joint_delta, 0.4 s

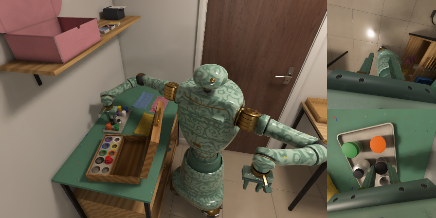R joints 120 104 -117 90 -124 97 -73, 319 -642 825, -1 0 -100, 51 -86 -1, 31. L joints 120 91 -98 136 138 -120 108, 344 370 947, 0 0 -100, 37 -93 0, 41. Torso joints 236. Base. Camera 944 355 1750, -63 -50 -60, -61 79 -2

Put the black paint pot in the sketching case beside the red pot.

R519510541513454581464469 L500501500500500500499500
